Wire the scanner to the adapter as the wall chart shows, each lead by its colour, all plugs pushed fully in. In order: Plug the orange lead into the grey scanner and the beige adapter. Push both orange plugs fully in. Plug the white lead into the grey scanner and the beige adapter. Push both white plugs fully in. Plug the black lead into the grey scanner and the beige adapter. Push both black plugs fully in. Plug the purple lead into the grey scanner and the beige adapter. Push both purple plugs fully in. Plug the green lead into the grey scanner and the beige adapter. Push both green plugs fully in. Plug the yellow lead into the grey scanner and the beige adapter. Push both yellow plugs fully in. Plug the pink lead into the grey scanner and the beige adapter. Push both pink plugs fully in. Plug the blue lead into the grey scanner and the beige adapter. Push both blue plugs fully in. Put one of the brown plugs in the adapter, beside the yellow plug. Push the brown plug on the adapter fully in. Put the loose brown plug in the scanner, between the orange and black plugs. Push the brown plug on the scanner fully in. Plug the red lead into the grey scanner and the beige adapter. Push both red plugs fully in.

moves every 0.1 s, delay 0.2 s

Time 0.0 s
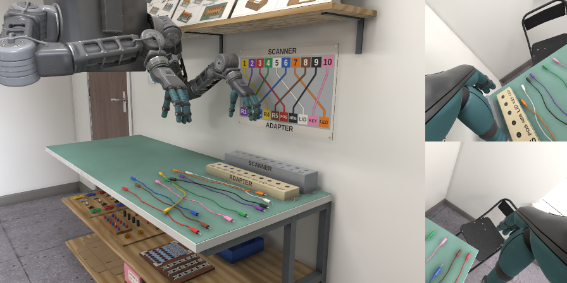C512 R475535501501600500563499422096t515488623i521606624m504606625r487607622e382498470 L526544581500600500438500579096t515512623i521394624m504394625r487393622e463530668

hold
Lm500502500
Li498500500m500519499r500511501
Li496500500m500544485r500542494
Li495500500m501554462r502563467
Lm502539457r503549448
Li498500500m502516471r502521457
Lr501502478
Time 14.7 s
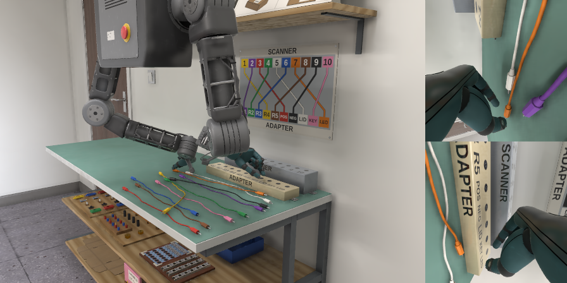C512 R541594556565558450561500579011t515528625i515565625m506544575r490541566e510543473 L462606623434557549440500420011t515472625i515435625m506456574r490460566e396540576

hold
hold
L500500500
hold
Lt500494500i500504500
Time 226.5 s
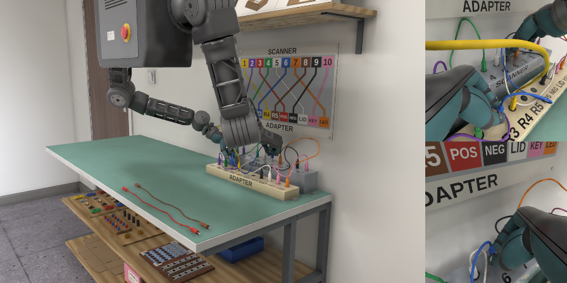C512 R559586600511582556598501480000t515536624i516559625m507544566r490542559e519541487 L520595608513582444403500477000t515464625i516442626m506456565r490458558e405527624

R500501499m500501499 Lm500500499r500500499
Rr500501499 Li503519492
Rt501509497i501491497m500501498r500500499 Lm500500499
Rt501511496i501489496r500500498
Rt501513496i502487496 Lt501486495i502514495r500499499
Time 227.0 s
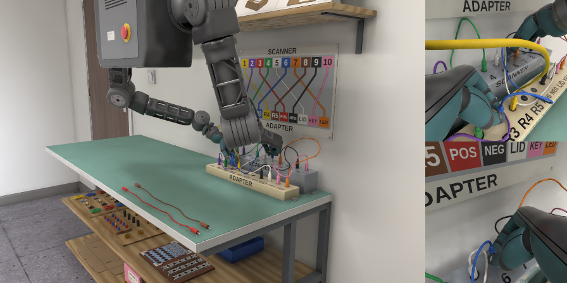C512 R559586600511582556598501480000t515536625i516558626m507545565r490543558e519541487 L520595608513582444403500477000t515464625i516443626m506455564r490457556e405527624

Rt501508498i502492498m500500499 Lt501490497i502510497
hold
Rt501509497i501491497 Lr500500501
hold
R500501500
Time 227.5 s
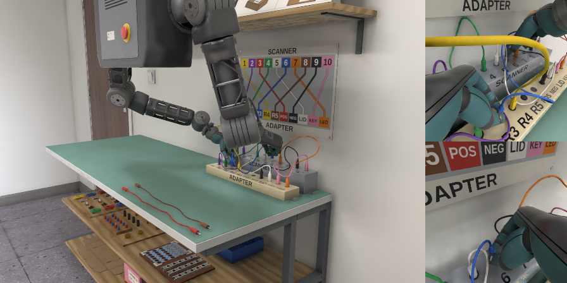C512 R559586600511582556598501480000t515537624i517559626m507545563r490543556e519541487 L519595608513582444403500477000t515464625i516442626m506455563r490456555e405527624

R499502500
hold
hold
hold
R500501500
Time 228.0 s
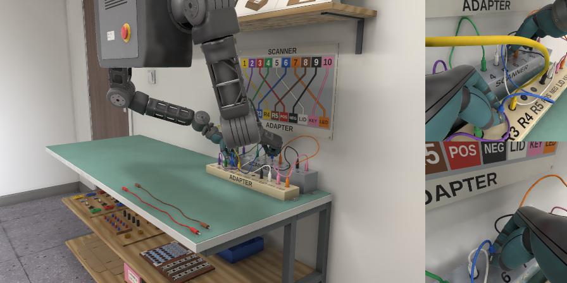C512 R559586600511582556598501480000t515537624i516558626m507545563r490543556e519541487 L519595608513582444403500477000t515464625i516442626m506455563r490457556e405527624

hold
Rt501510497i501490497
Rt501511497i502488496 L499501499
Rt501513496i502487495 L499502499
Rt502515495i503485494
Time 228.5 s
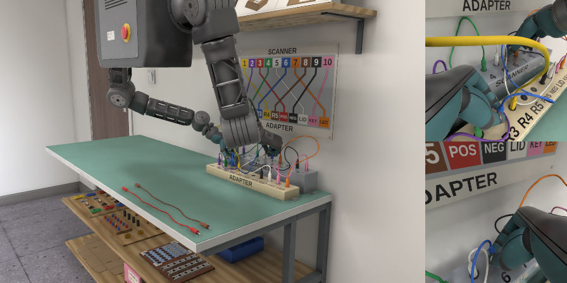C512 R559586600511582556598501480000t515537624i516558626m507545563r490543556e519541487 L519595608513582444403500477000t515464625i516442626m506455563r490457556e405527624

Rt502517494i503484494 Lt501489497i501511496
Rt501511496i501489496 Lt501487496i501513495
Rt501509497i501491497 Lt501485496i502515495
Lt502484494i503516494
Lt502482494i503518494
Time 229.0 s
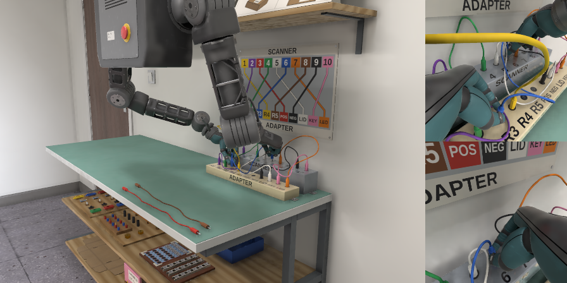C512 R559586600511582556598501480000t515537624i516558625m507545563r490543556e519541487 L519595608513582444403500477000t515464625i516443626m506455563r490457556e405527624

Lt502481493i503520492r500500499
R500501499 L500501500499500502500
R500501498500500501500 L500501502499500505500t502481493
R501502497 L500502503499500506500
R500503498500501501500t501511497i501489497 L500504501
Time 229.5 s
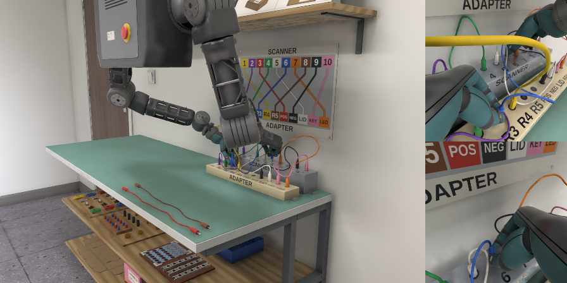C512 R559586600511582556598501480000t515537624i516558626m507545563r490543556e519541487 L519595608512581443403498477000t515463625i516443626m506455563r490457555e405527624

R499503499t501512496i501488496 L499505499
R499504499t501514495i502486495 L498505499
Rt501516495i503484494 L498505500
Rt501517494i503483493
R499502500t501518494i502482493
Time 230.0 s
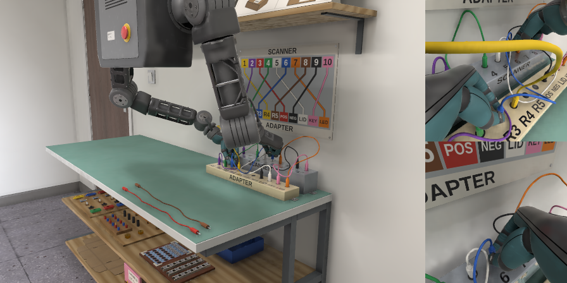C512 R559587599510582556598502479000t516537624i516558626m507545563r490543556e519541487 L520596609508581443403494477000t515463625i516443626m506455563r490457555e407527624

R499501500 L499501500
R500500500i503482493 L500500500
hold
hold
Rt501516494i503484494
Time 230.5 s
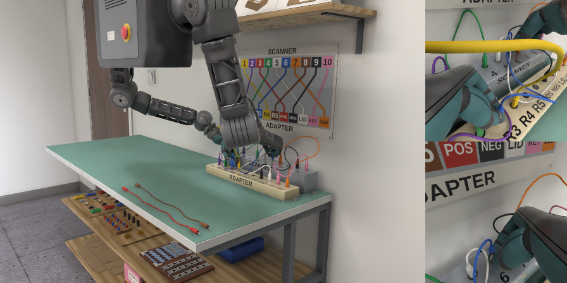C512 R559587599510582556598502479000t515537625i516558626m507545563r490543556e519541487 L520596609508582443403494477000t515463625i516443626m506455563r490457555e407527624

R499501500500499499500t501511496i502488496r499501500
R498501500499499497500t500509497i501491497 Lt502486496i503514495
R498502500499500496500 Lt501490497i502510497
R498504500t501511497i502489497 Lr500500501
R499506499t501513496i502487496
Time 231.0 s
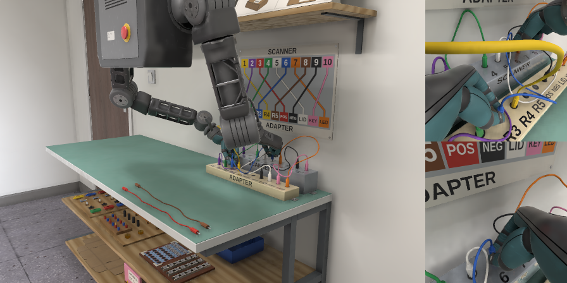C512 R559587599512582556598499480000t515537624i516558626m507545563r489543556e519541487 L520596609508582443403494477000t515464625i517443626m506455563r490457555e407527624

R500507499t501514495i503485495
Rt501516495i503484494
R499504500t501517494i503482493 Lt501489497i501512496
R499503500t501518493i502481492 Li501511496
R499501500 Li501512496
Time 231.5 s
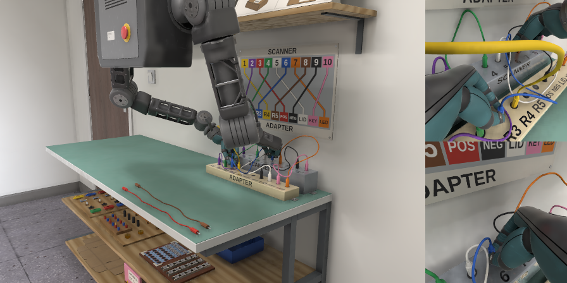C512 R559588600514582556598498480000t516538625i517558626m507545563r489544556e518541487 L520596609508582443403494477000t515464625i516442626m506455563r490457556e407527624

Lt501487496i502513496
R499501500 Lt501488496i502511496
Lt501486496i502513496
Lt502485495i503515495
Lt501489497i502511497
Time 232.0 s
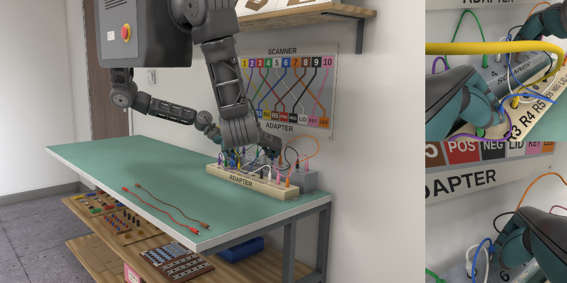C512 R559588600513582556598498480000t516538624i516558626m507545563r489544556e518541487 L520596609508582443403494477000t515464625i516443626m506455563r490457556e407527624

R500501500t501509497i502490497 Lt501491497i501509497m500500501r500501500
R501500500t501500500i500499500 L501500500t501497499i500504498m500502503r500502504
Rt500498500i500502500 Lt500503499i499497498m500500506r500503507
Rt500496500i500504500 Lt500505499i499495499m500501506r500501505
Rt499495499i499505499m500500502r500499502 Li499495499m500500506r500501506
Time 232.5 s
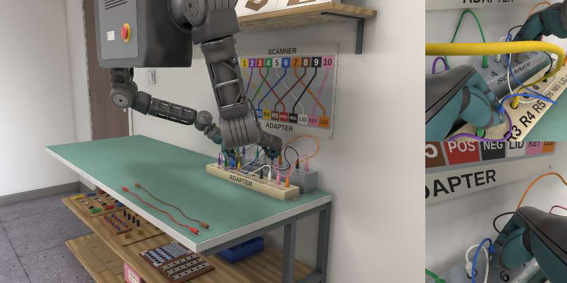C512 R559588599513582556598498480001t516536625i516559626m507545563r489544556e518541487 L520596609508582443403494477001t515465625i516442626m506457565r490458559e407527624

R501500501m500497504r500499505
R501497501m499500505r500499505 L501498500500500499500i500499500m500500505
R500493501500500501500m499500503r501499505 L500495499501500497500m499499506
R500490501t500500501m499502506r501499504 L500492499501500496500m499499506
R501489502501500501500i500499500m500500508r500498504e504499500 L500491499501501496500
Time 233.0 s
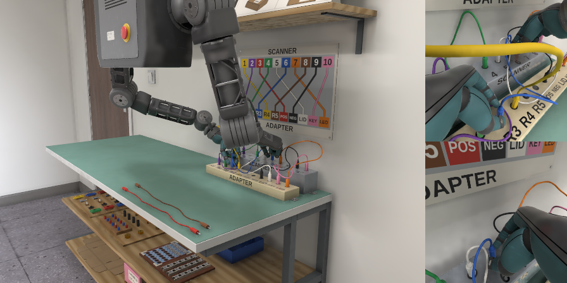C512 R559587600513582556598499480008t515531624i515564625m506544567r490542562e518541487 L520595609510582443403496477007t514469624i515437625m506457574r490460566e407527624

R501491502501500501500i500498500m500500508r500499503e504499500 L500493498m500499501
Re502499501 L500497499500500499500m500500498
Rm500501503
Lm500500498
Lm500500498
